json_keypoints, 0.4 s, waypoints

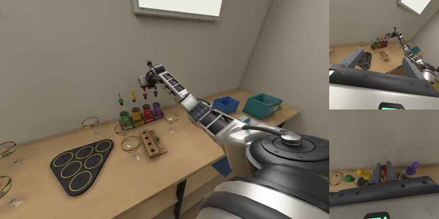R 701 -413 278, 80 -9 -59, -11 -99 0, 15. L 343 237 568, 52 -78 -33, -78 -60 19, 110. Base. Head -42 32. Camera 107 -60 526, 63 -56 -53, -67 -75 0
{"right": {"points": [604.6, -401.6, 348.3, 703.0, -395.1, 277.7, 699.0, -430.0, 277.7]}, "left": {"points": [280.3, 331.5, 607.9, 292.7, 198.4, 580.4, 393.9, 276.3, 556.2]}, "base": [0.0, 0.0, 0.000], "head": [-0.729, 0.562]}

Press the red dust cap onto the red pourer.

{"right": {"points": [604.3, -402.4, 328.8, 701.9, -403.4, 258.3, 699.6, -423.3, 258.2]}, "left": {"points": [280.5, 331.4, 607.9, 292.8, 198.3, 580.3, 394.1, 276.2, 556.1]}, "head": [-0.730, 0.561]}
